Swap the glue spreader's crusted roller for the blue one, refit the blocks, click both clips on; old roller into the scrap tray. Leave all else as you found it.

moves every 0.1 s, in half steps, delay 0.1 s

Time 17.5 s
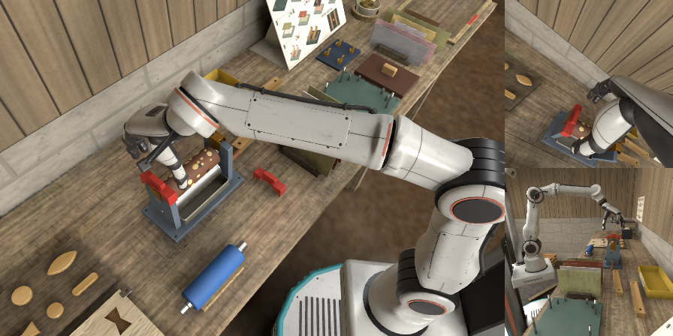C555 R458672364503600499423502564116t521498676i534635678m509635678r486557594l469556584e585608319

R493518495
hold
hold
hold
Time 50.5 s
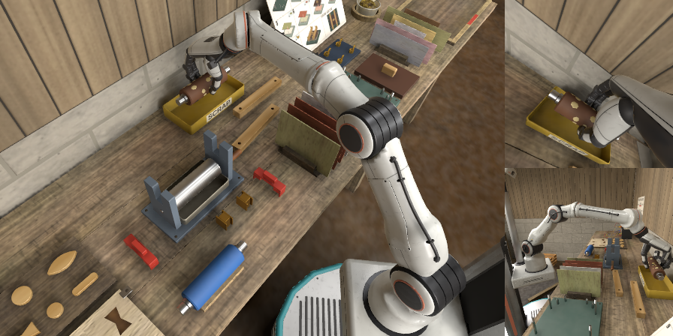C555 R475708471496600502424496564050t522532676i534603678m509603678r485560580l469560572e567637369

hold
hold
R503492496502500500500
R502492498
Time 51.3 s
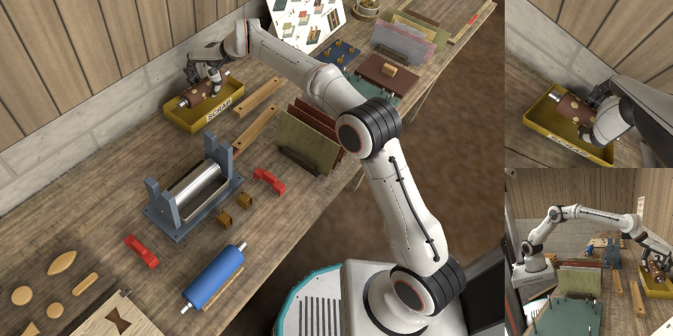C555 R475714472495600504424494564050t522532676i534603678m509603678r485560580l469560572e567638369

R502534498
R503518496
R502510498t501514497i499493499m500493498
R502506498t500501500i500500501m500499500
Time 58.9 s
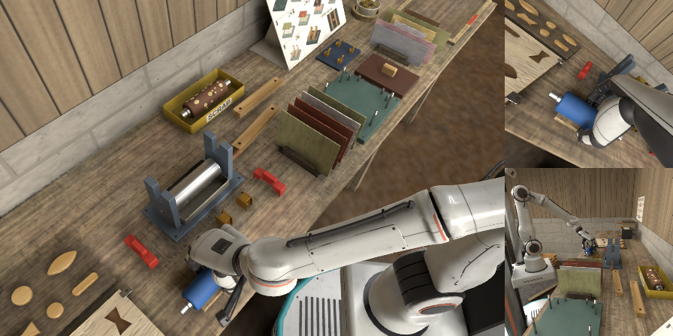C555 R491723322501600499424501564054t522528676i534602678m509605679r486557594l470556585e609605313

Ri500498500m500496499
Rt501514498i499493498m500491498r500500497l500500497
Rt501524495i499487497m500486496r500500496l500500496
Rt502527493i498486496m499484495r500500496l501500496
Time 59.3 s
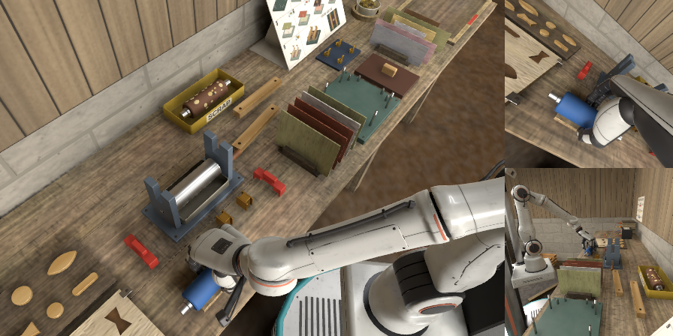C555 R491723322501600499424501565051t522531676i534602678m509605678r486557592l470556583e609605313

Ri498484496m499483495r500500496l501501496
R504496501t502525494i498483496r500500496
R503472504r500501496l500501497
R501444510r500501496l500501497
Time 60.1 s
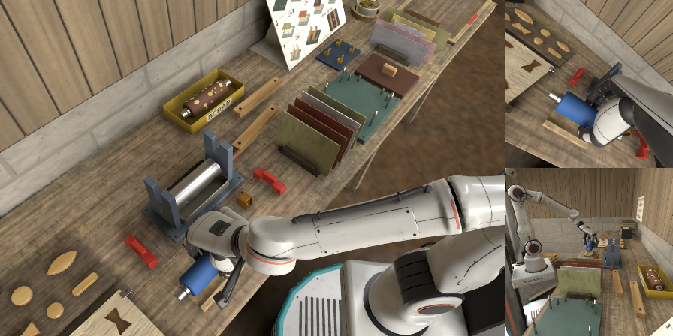C555 R489706330501600499423502564048t522532676i533601678m509602678r486558582l469558574e615606312

R480430576r500502498
R480434578504500499500
R479434582
R479440582r499502499
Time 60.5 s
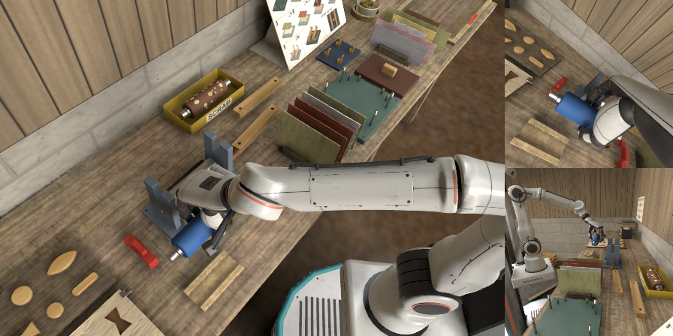C555 R485692347503600500423502564048t522532676i534601678m509602678r486560580l469559572e611605312

R477444586504500501500
R476448588504500499500
R476456590504500499500
R478468588
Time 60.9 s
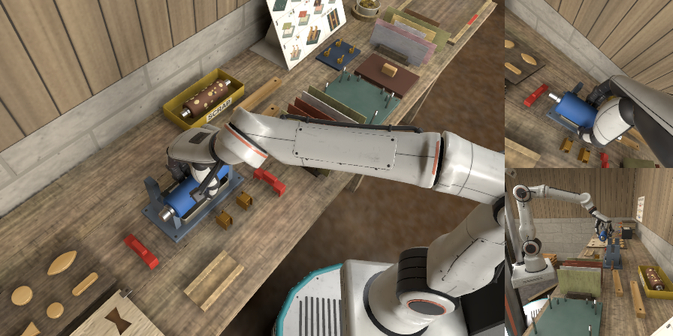C555 R479681367505600501423503564048t522532676i534601678m509601678r485561579l469559572e601606315

R480488578504500501500
R484508562
R491524535
R498526512
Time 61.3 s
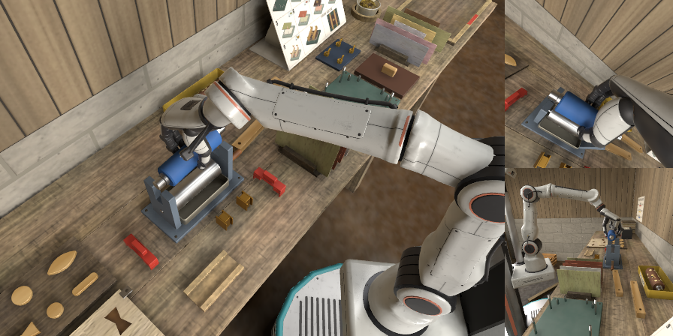C555 R475681383506600502423503563048t522532676i534601678m509602678r485561579l469559572e593607319

R502514500
hold
hold
R502492498502500500500
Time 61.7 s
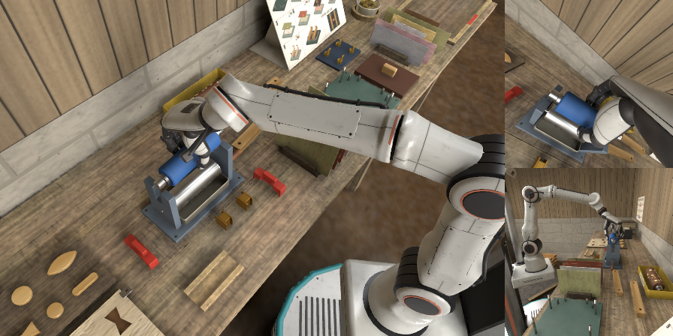C555 R474685383505600503423502564048t522532676i534601678m509602678r485561579l469559572e593607319

hold
hold
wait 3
R504494499
hold
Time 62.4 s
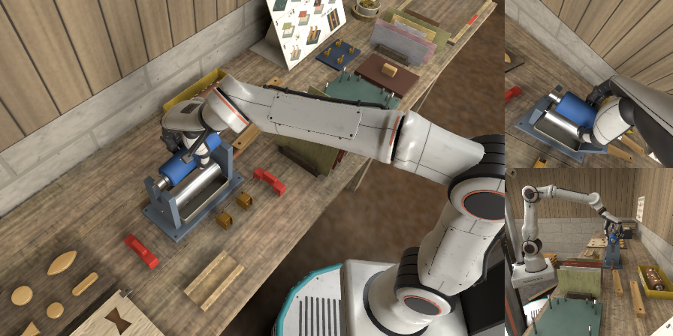C555 R474685383505600504423502564048t522532676i534601678m509602678r485561579l469559572e593607319

R502492498
hold
hold
R500494502500500502500
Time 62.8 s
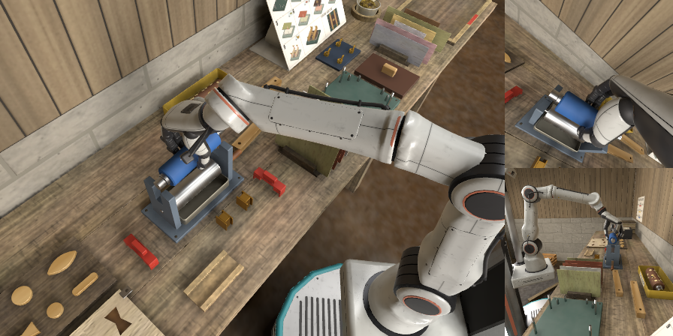C555 R475685383505600504423502564048t522532676i534601678m509602678r485561579l469559572e593607319

R496496503
R498506502498502502500
R500516500
R502518498
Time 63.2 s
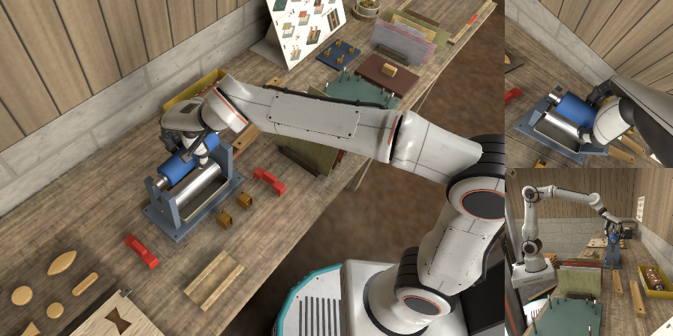C555 R474687384504600502423502564048t522532676i534601678m509602678r485561579l469559572e592607320

R502512498
R502506498
R502502500
R500500498
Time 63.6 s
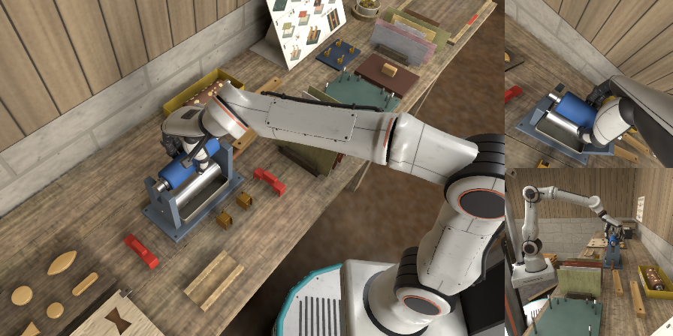C555 R474690383504600502423502564048t522532676i534601678m509602678r485561579l469559572e592607320

R499496496
R499494494
R501494496
R502498498497500504500
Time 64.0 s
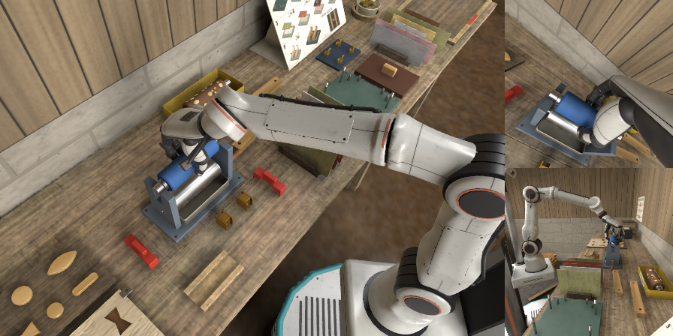C555 R473691383504600502423501564048t522532676i533601678m509601678r485561579l469559572e592607320

R502502500495500505500
R504506501495500505500
R504508503495500505500
R504516501
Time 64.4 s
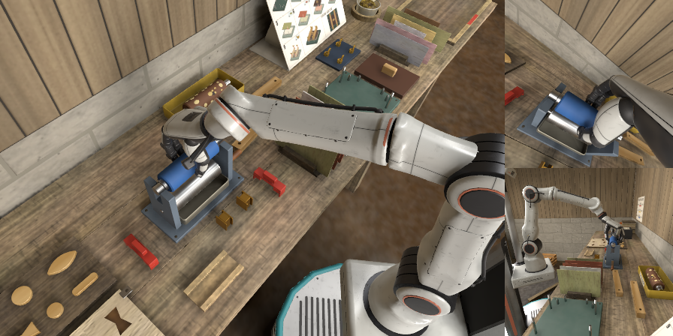C555 R473693383501600499423501564048t522532676i533601678m509601678r485561579l469559572e592607320

R502520500
R502524500
R502522500
R502520500
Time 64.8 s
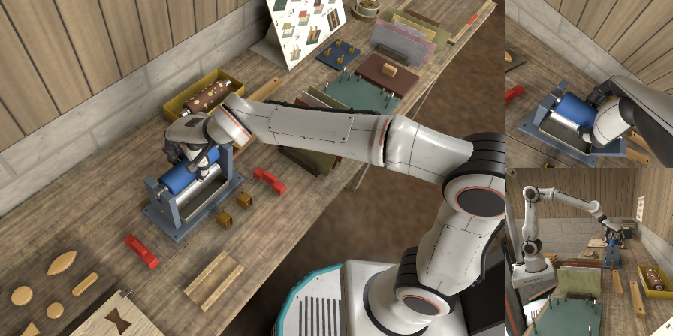C555 R473699383500600498423501564048t522532676i533601678m509601678r485561579l469559572e591607321

R502518500t501521495i499488497m499491497
R502510500t500507499i500496499m500497499
R502504500t500499500i500501500m500501500l500500501
Ri500502500m500502500l500500501
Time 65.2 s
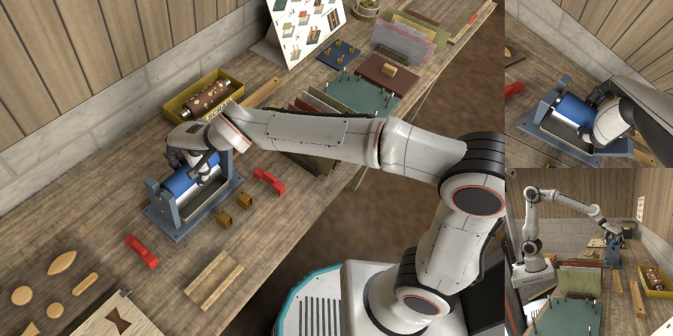C555 R473702383500600499423501564050t522530677i534601678m509601678r485561579l469559572e590607321

Rt500499500i500502500m500502500l501500500
Rt500499500i500502500m500502500l501500500
Rt500495500i500505500m500505500r500499502l501499501
Rt499493500i500506500m500507500r500500505l500500504
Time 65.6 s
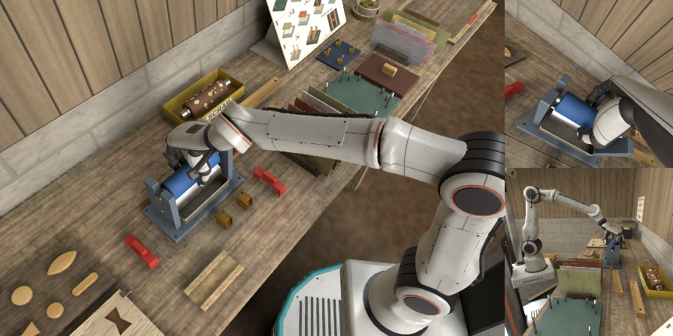C555 R473703383500600499423501564055t522528677i534604678m509604678r485561579l469559572e590607321

Rt499495500i500505500r500499506l501498507
Rr501495507l501499504
Rr501496506l501498506
Rr500499506l501498504
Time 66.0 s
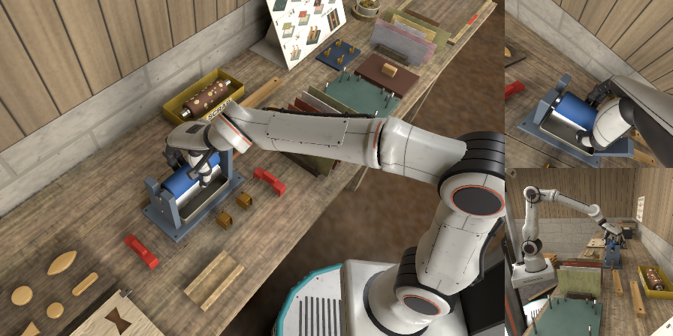C555 R473703383500600498423501564066t521522677i534610678m509610678r486557588l469557579e590607321

Rr499501505l501498504
R502494500r500500503l500500502
R502468498t500501500l500500502
R502442498500498500500
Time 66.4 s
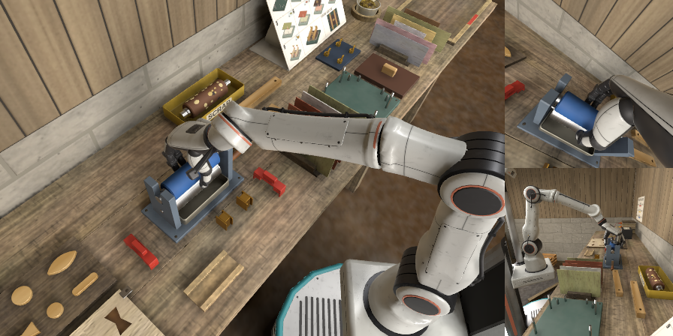C555 R473702383500600498423501564067t521522677i534610678m509610678r486557593l469555584e591607321

R507436495500492500500
R509450493500484500500
R514462488500474500500
R518472482498466500500t500503500i500498500m500498500
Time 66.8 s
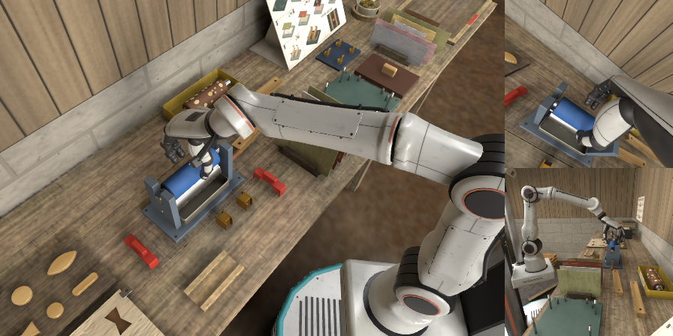C555 R475690382500600499418500557066t521523677i534610678m509610678r486557594l469555585e595606319

R518480482498464500500t500505500i500492500m500492500
R520484483500464500500t500505500i500495500m500490500
R520488483500464500500t500504500i500496500m500495500
R521492481498464500500t500504500i500496500m500497500
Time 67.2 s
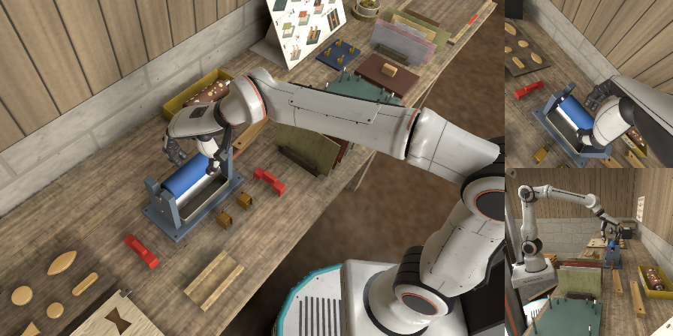C555 R479686378500600499406501533054t521528677i534604678m509602678r486557594l469555585e599606318

R519494480498462500500t500504500
R518496482498462502500t500501500i500501500m500499500
R520496483498464502500t500505499i500498500m500497500r500501499l501500499
R520500483498464500500t500502500i500499500m500500501r499500500l501500500
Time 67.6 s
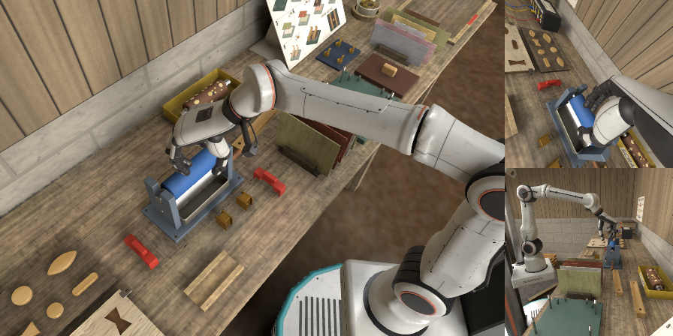C555 R483684374500600500400500505048t522531677i534602678m509600678r486557594l470555585e600606318

R520504483498464498500t500504500i500498500m500499500
R518506482498464498500t500499500i500501500m500501500r500500501
R518508482498464500500
R521510481496464499500
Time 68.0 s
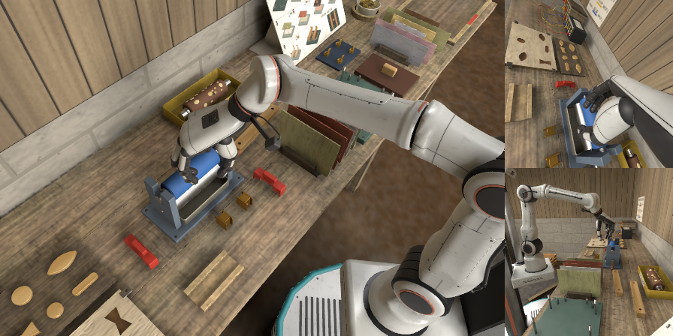C555 R487685370500600500403500477045t522534676i534600678m509599678r486557594l470555585e598606319

R520516483496464497500
R520520483498462498500
R520526483498462498500
R520532483498464498500
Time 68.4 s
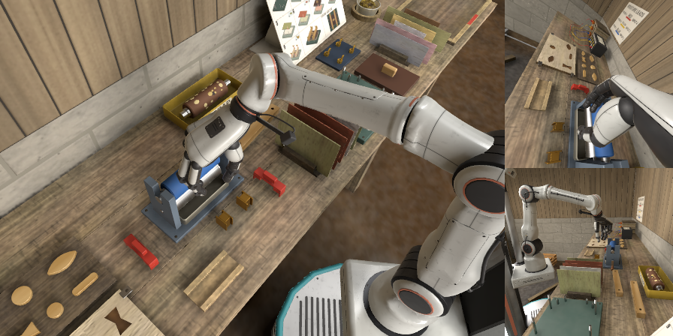C555 R491688366499600499413499450046t521533676i534601678m509600678r486557594l470555585e595607322

R518546482498464498500
R518556482498464498500
R516574484498470498500
R514582488498478498500
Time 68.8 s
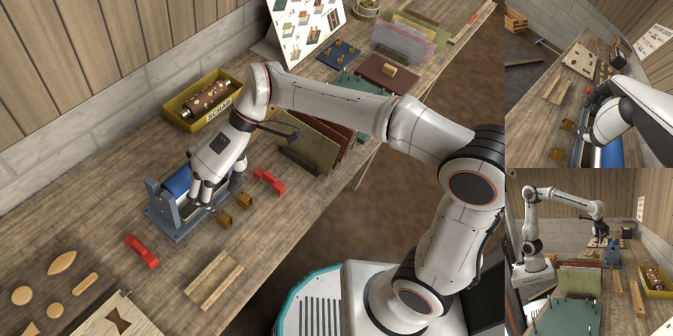C555 R495699362500600499430499429046t521533676i534601678m509600678r486557594l470555585e590608327

R509568493498488498500
R504546497498496500500
R502522498
R502506500500500500500
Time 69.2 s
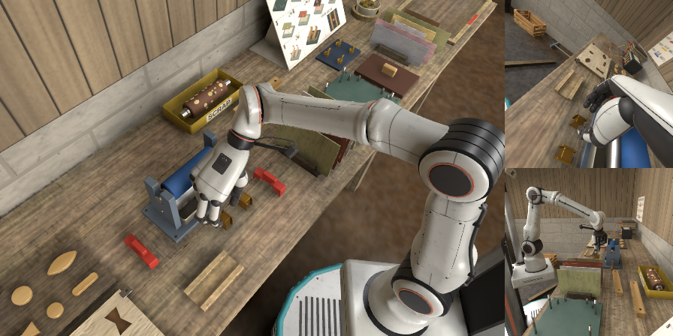C555 R496712361501600498436499423046t521533676i534601678m509600678r486557594l470555585e587609330

hold
hold
hold
R500516500502502500500t500504500i500496500m500496500
R500532500504502499500t500506499i500497500m500497499r500500499l500500499
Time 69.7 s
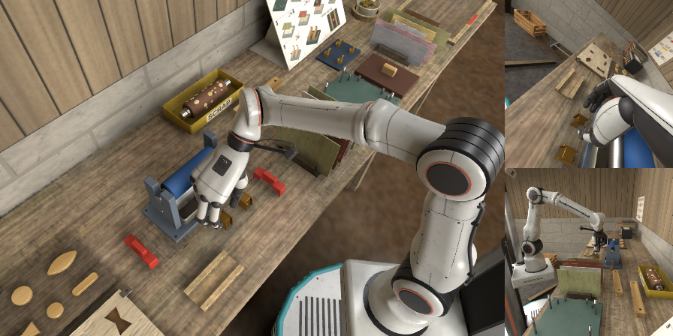C555 R496713361501600498436499423046t521533676i534600678m509600678r486557594l470555585e586609330

R502536500t500501500i500499500m500498500r499500500l500501500
R502530500t500502500i500496500m500496500l500500501
R502522500t500502501l500500501
R500512500i500495500m500495500
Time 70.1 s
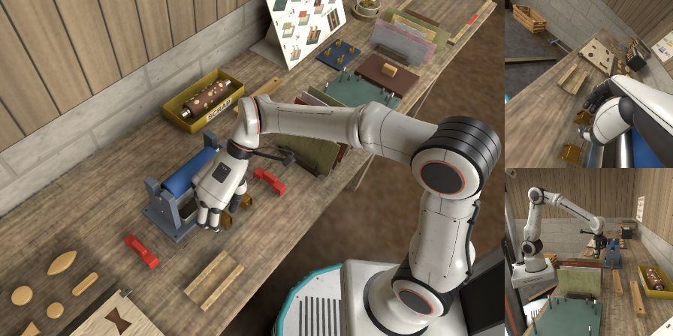C555 R496721361502600500435501424037t522537676i534596678m509595678r485557594l470556585e584610331

R500504500t500503500i500495500m500495500r501500500
Rt500504500i500496500m500495500
Rt500504500i500495500m501500500
Rt499504500i500495500m500501500
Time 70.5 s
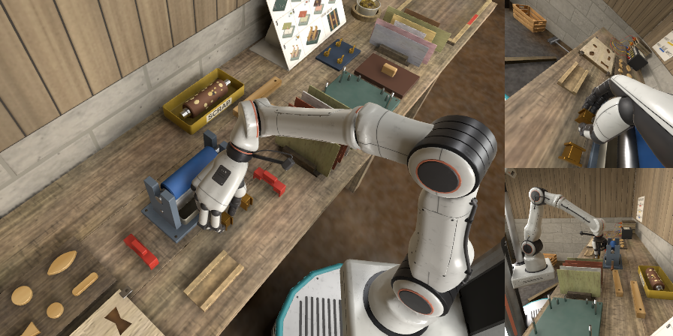C555 R496722361502600500435501424027t522541677i534590678m509589678r486557594l469556585e584610332

Rt499504500i500499500
Rt500507498i499497499m499496499r500500499l501500499
Rt502517495i498492497m500491497r500500496l501500496
Rt503526491i498486495m499486495
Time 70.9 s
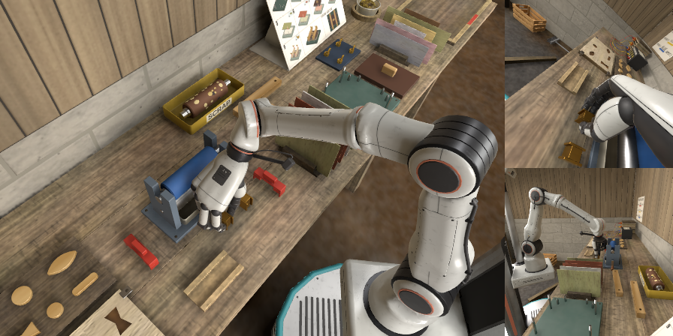C555 R496722361502600500435501424024t521544676i534588678m509589678r486557593l470556584e584610332

Rt503526491i498486495r500500496l501501496
Rt503526491i498485496m499487495r500500496l501501496
R502492498r500500496
R500464500r499501496l500501497
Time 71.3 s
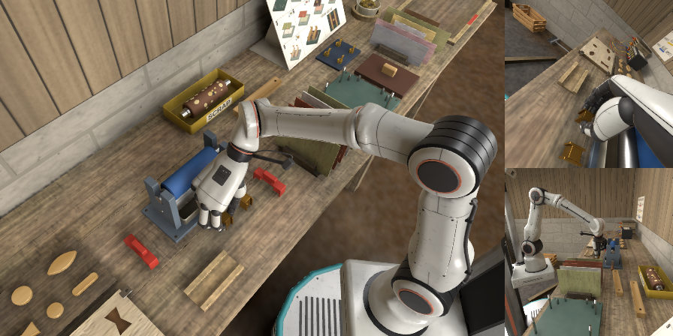C555 R496722361502600500435501424021t521545676i534587678m508588678r486557587l470557579e584610331

R494430499r499501496l500501497
R482404498502502498500
R470396498503502496500i498486495r500501496l500501497
R456398498505500495500
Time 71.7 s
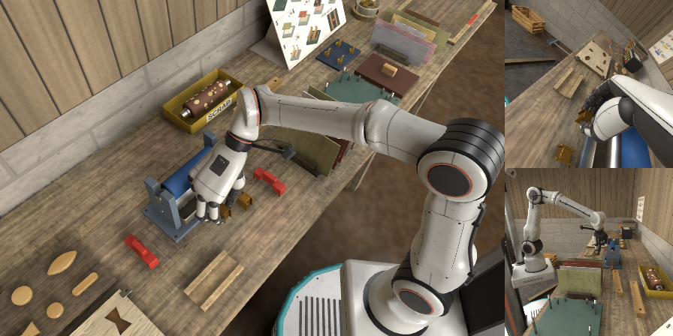C555 R493706361502600501435502424021t521545676i534587678m508588678r486557583l470558575e587609328

R443404501505498495500
R432412499507498493500r500502499l500501499
R426420498507500493500
R418432497509500493500
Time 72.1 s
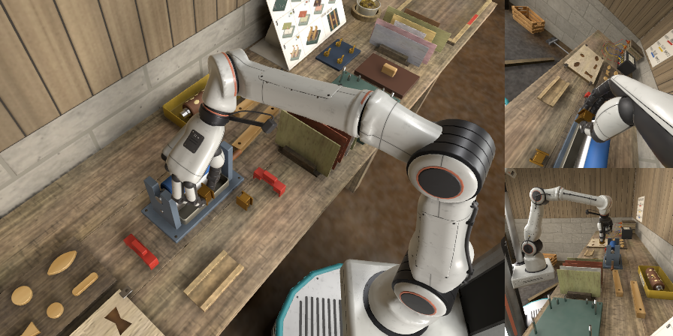C555 R480686362507600506436509424021t521545676i534587678m508588678r486559580l469559573e578612331

R413442499509500493500r499502499
R415464499509500495500
R423486500508500497500
R448510499506500499500
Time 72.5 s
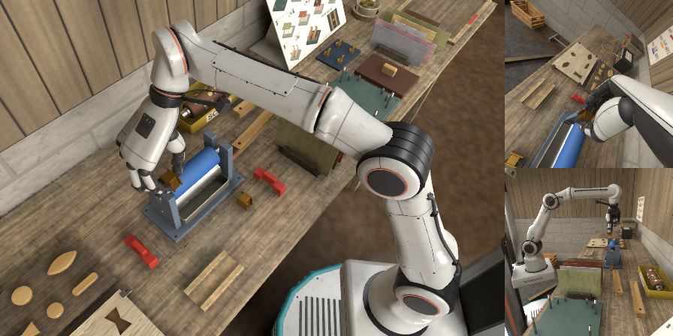C555 R461676362513598512436518425021t521545676i534587678m508588678r486561580l469560573e560623337

R478524501504500501500
R496516501
hold
R502496500
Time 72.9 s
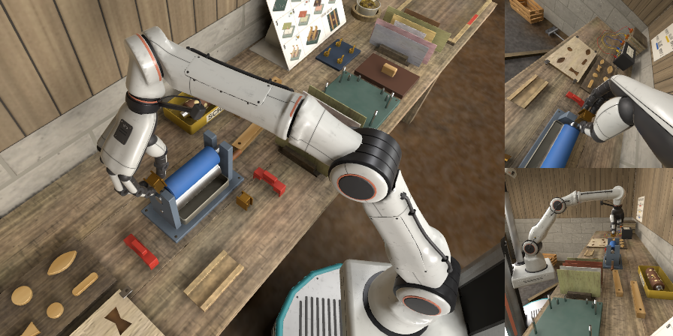C555 R456680362514598514437520425021t521545676i534587678m508588678r486561580l469560573e557625337

hold
hold
hold
hold
R504508501499500504500
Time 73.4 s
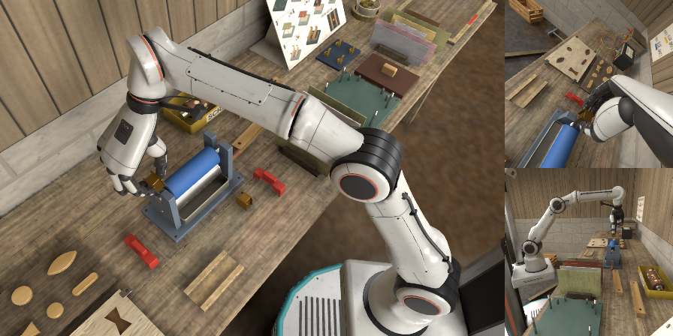C555 R456680362514598514437520425021t521545676i534587678m508588678r486561580l469560573e557624337

R504518503499502506500
R504516501
R502510500500500502500t504526491i497485495
R502504500500500502500
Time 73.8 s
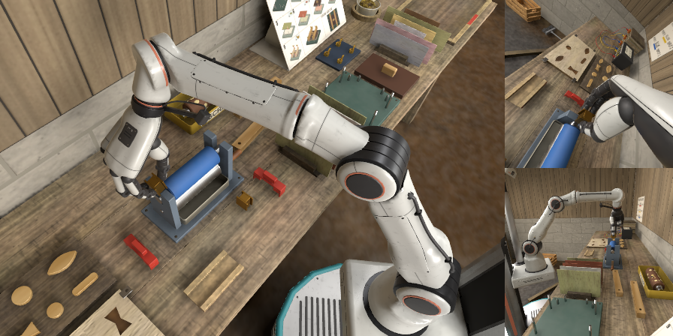C555 R456683362511598514435518426021t521545676i534587678m508588678r486561580l469560573e559623336

hold
R504496503
R506498503
R505498505
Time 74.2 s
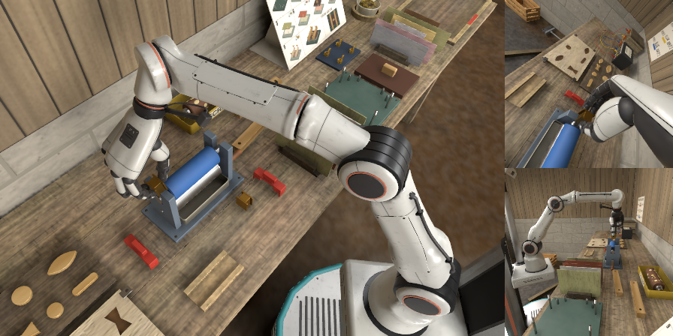C555 R456684363511599513435517426021t521545676i533587678m508588678r486561580l469560573e560622336

R505498505
R505500505
R505502505500500500500
R507502507493500505500
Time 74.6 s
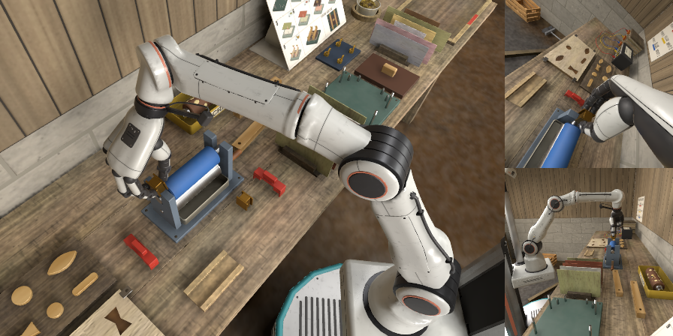C555 R457684363510599513435516425021t521545676i533587678m508588678r486561580l469560573e560622337

R509504509487500510500
R511504511484502514500
R511506511484502516500
R509508509486502512500
